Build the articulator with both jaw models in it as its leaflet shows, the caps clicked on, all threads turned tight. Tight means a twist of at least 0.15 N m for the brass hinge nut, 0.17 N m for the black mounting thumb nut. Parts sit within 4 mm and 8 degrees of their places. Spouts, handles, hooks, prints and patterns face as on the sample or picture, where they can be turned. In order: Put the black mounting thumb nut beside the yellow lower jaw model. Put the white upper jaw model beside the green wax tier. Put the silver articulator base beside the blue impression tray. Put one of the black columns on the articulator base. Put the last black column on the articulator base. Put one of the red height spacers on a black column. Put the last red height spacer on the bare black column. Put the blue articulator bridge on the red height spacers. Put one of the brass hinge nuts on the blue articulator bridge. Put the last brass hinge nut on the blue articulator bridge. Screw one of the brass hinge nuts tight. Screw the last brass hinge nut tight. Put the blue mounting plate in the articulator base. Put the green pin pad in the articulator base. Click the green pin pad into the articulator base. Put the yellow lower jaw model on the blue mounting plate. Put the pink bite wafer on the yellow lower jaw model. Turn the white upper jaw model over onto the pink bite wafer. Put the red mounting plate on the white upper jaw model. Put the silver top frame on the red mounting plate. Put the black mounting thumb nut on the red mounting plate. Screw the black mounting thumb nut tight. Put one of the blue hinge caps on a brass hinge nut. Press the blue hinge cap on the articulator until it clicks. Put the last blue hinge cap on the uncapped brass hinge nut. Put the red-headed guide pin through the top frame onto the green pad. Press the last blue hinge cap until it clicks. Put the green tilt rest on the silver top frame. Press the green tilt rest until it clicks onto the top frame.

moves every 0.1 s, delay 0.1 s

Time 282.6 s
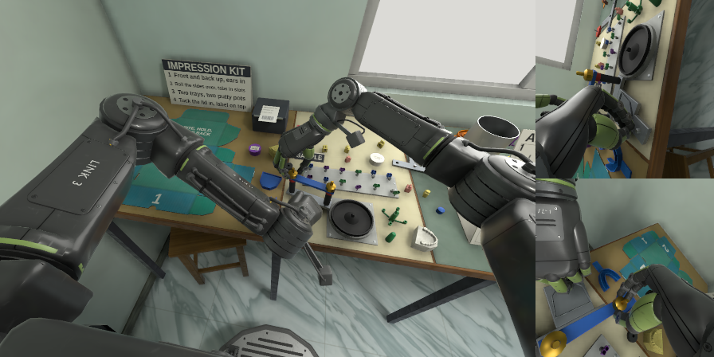C551 R518612353501600500401501488020t515530624i524565626m506564625r490540566l479539559e583564300 L518630325473591533425502434000t510460623i522457620m507448624r490459561l478460555e448556323

R500499498500544500500t503519493i498491496m499491496r500500497e530492487
R499499498500541500500i499491497m499492496l501500497
R498499498500539500500t506516495i499490497m499492497r500500497l501501497e513493494 Lt502498499
R497499498500539500500t505514496r500500497
R497499498500539500500m500493498l500500498
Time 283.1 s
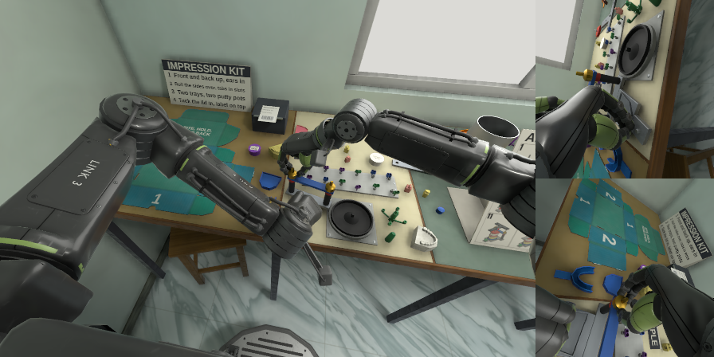C551 R518613353501600500422501562013t511534623i524564625m506560624r490540562l479540556e597561294 L518630325473591533425501434000t510460623i522457620m507448624r490459561l478460555e448555323

R497498498500541500500t505513496i498491498m500495498r500500497l500500498
R497498499500544499500t505511497i498493498m500496499l500500498
R497499500500547499500t504509498i499494499m500497499r500501497l500501498
R497498500500551499500t504507498i499495498m501498499l500501498
R497498501500554499500t503506499i499496499m501499500
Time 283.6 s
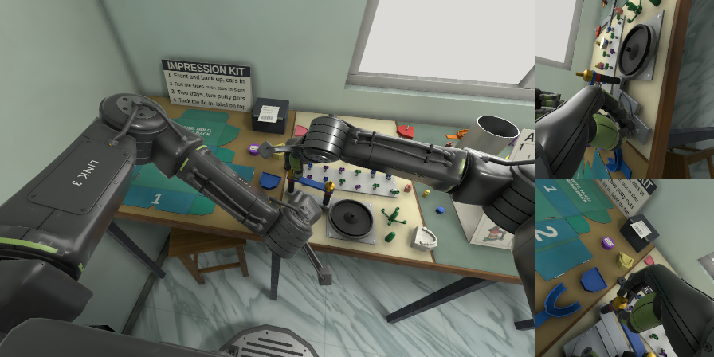C551 R518613352500600499503501600014t511532623i524564625m506560624r490541558l479541552e588563298 L518630326473590533425502434000t511460623i522457620m507448624r490459561l478460555e448556323

R497498501500556499500t503505499i499497499m501500500r499501499l500501499e451506516
R498498501500557498500i500499500e446501515
R498499501500557498500t504505499m500501500r499502499e447486514
R498498501500547498500t503504499r500501500e456476511
R499497500500524498500t501501500m499496499r500499500
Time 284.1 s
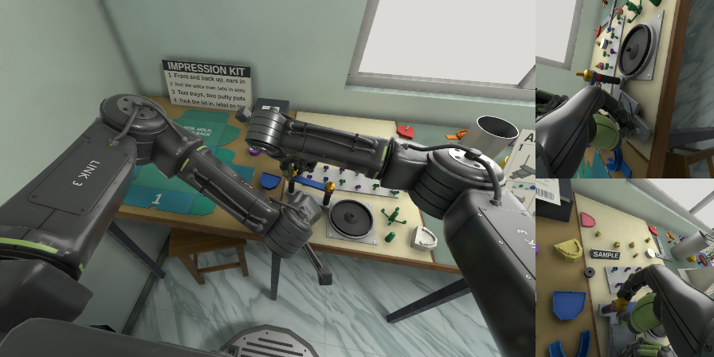C551 R517613353499600500582501558019t510530624i524563625m507565626r490542557l478542551e568563304 L518631326473591533425502434000t511460623i522457620m507448624r490459561l478460555e448556323

R500498499500497499500t501500500i500502500m499496498e501485502 L496511498i505488505
R501498499499470500500t501498500i500504500m499498498r500499500e526479499
R502499498499457500500i500502500
R501499498500465500500 L496510497i505488506
R500499499500476500500
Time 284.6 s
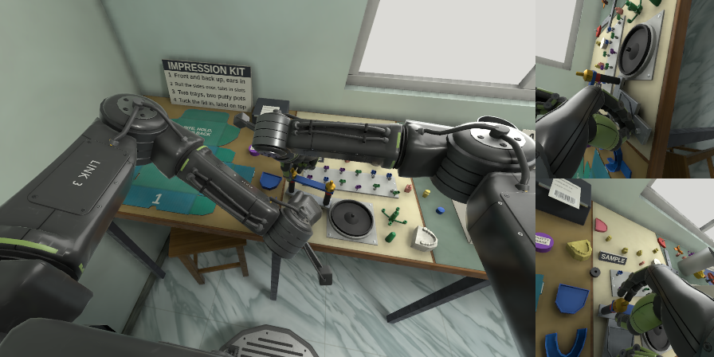C551 R518612353500600499559500580023t510527624i524565625m506564624r490541557l478542551e571553305 L518631326473591533425502434000t511460623i522457620m507448624r490459561l478460555e448556323

R500499500500481500500t502500500i500501500m500502500r500499502l500498503
R500500500500482500500t503500500i500502500r500499506l500499503
R500500499500482500500i500502501m500503501l500499503
R500499499500476501500 Lt501498500
R500499500500462501500t501499500r500501503l500500502
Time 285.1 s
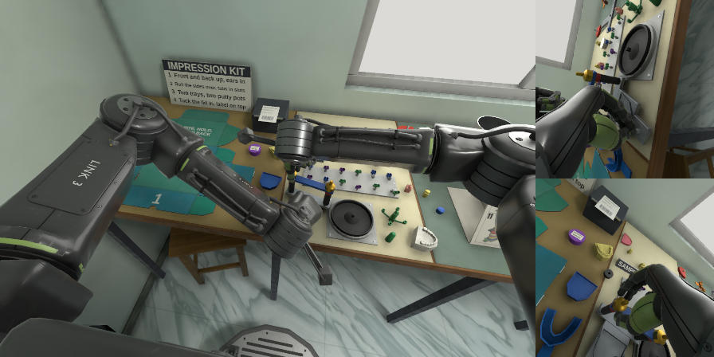C551 R518613353501600499525500597025t513527624i524567625m506567625r490540562l478540554e581552302 L518630326473591533425502434000t511460623i522457620m507448624r490459561l478460555e448556323

R501499500500452501500t501499500r500500502
R501499499500453500500t501500500r500500502e529495486
R500499499500456500500r500500502l500500502
R499499500500459501500t501500500
R500500500499463501500
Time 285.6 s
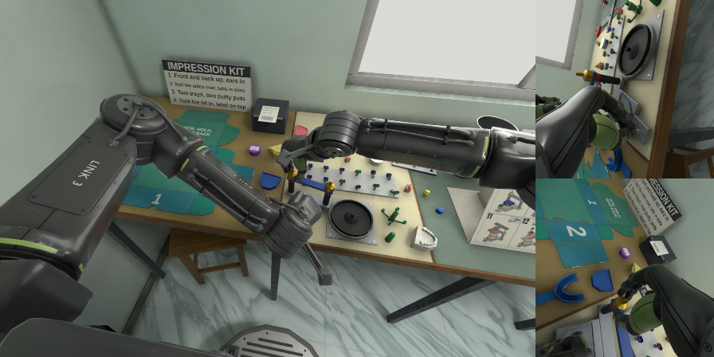C551 R518613352502600500445501584026t514526624i524567626m506567625r490540565l478540557e595551296 L518631326473590533425502434000t510461623i522458620m507448624r490459561l478460555e448556323

R501499501500465501500l501500501
R500499501500465500500l501499502
R499499500501464500500
R499499499501463501500e485529505
R500499500500459501500e474533508
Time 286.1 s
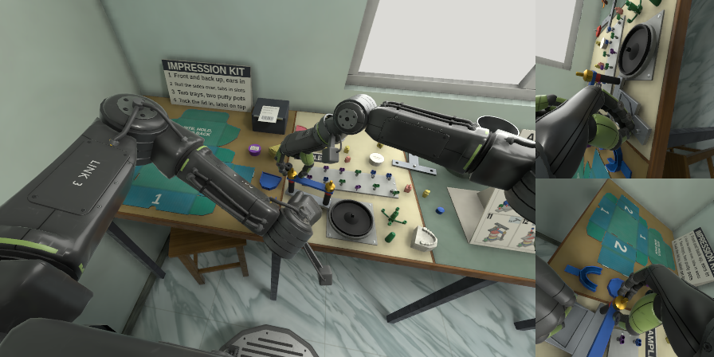C551 R518612353501600501405501532026t515526624i524567626m506567625r490540566l479539559e595555296 L518631326473590533425502434000t510461623i522458620m507448624r490459561l478460555e448556323

R500500500500453500500
R499499499501459500500t500504500i500498499m500496500
R499499499501479500500
R500499500500505499500i500499500m500496500
R501500500500531499500t500502499i500497499m500499499
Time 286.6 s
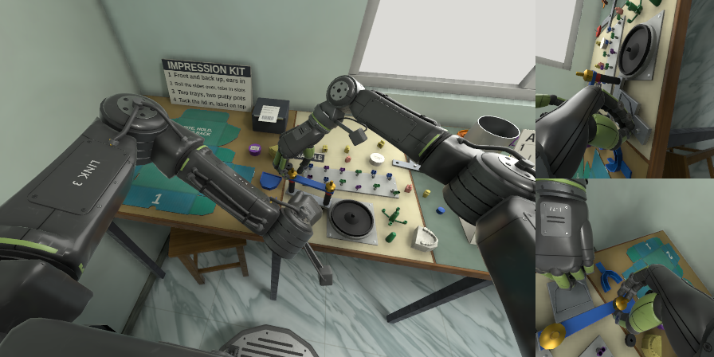C551 R518612353500600501403500474021t515529624i524566625m506564625r490540566l479539560e581564300 L519630325473591533425502434000t510461623i522457620m507448624r490459561l478460555e448556323

R501500499500544499500t501511497i499493499m500495498r500500498l500500498
R501499498500544500500t502519494i498489497m499491496r500500497 Lt502497499
R500499499500541500500t503521492i498488496m499489495l501500497e523489490
R499499499500539500500t503521493i498487496m499488495r500500497
R499499499501538500500t503519493m500490496r500500497l501501498e508496496
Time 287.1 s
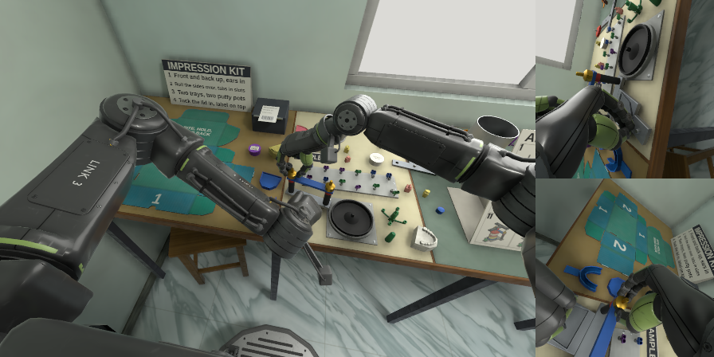C551 R518613353502600499412502547016t515533623i524565625m506563624r490540563l479539557e595562295 L518630326473590533425502434000t510460623i522458620m507448624r490459561l478460555e448556323

R499499499500538500500t502518494i498488497m500491497l501501498
R499499500500540500500t502517494i498489497m500492497r500500497l500500498
R499499500500544500500t502515495i499490497m500493497l500500498
R499499500500547500500t502513496i499492498m500495498r500501497l500500498
R499499501500550500500t502511497i499493498m500496499l500501498e469504515
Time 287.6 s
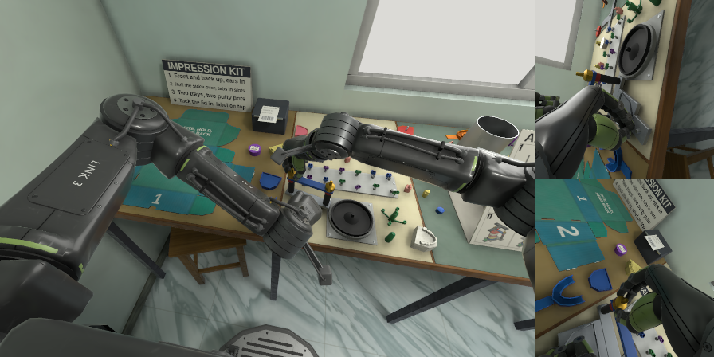C551 R518613352501600499469501595016t514532624i524564625m506562624r490540559l479540554e595562295 L518631326473590533425502434000t510460623i522458620m507448624r490459561l478460555e448556323

R499499501500554499500t502510497i498494498m500497499r500501498l500501498
R499499502500556499500t502509498i499495499m500498500r500501498
R499499502500556499500t502508498i499497499m500499500l500501499e449506514
R499499501500556499500r499501499l500501499e449489514
R500499500500553499500t503507499i500499500e454476512
